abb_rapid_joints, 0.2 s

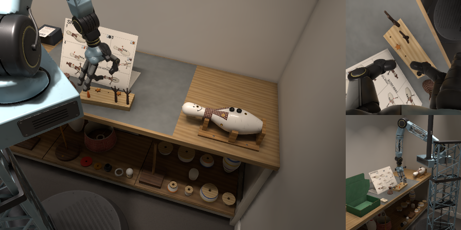R joints -56 54 -9 121 -49 7 -82, 455 342 156, 18 -13 -98, -98 -3 -17, 33, tips 0 -29 158, 30 124 157, 0 27 160, -30 124 157. Torso joints 740. Base. Camera 23 -619 961, 48 51 -71, 79 -61 10
MoveAbsJ [-55.7,54.2,-9.1,121.0,-49.1,7.0,-81.7], vmax, fine, tool0;
g_MoveTo 32.6;
Set_thumb [0.0,-29.3,157.9];
Set_index [30.3,124.4,157.3];
Set_middle [0.0,26.6,160.2];
Set_ring [-30.3,124.4,156.9];
Set_torso [739.7];
Set_base [0.0,0.0,0.0];

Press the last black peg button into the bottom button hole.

MoveAbsJ [-49.9,56.2,-0.4,118.4,-50.6,7.4,-86.0], vmax, fine, tool0;
g_MoveTo 32.9;
Set_thumb [0.0,-29.9,158.2];
Set_index [30.3,124.6,157.6];
Set_middle [0.0,26.7,160.1];
Set_base [0.1,0.0,0.0];
